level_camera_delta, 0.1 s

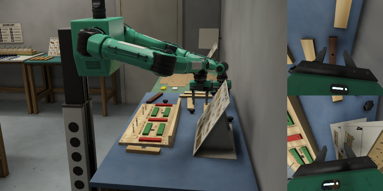R 290 533 1623, 1 100 0, 98 -1 -20, 58. L 496 622 1949, 6 100 -3, 95 -7 -31, 58. Base. Camera 681, -1 29 96, 100 3 0

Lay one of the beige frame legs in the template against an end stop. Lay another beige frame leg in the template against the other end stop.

R500500500500500500500 L519511498500492498500 B500500500
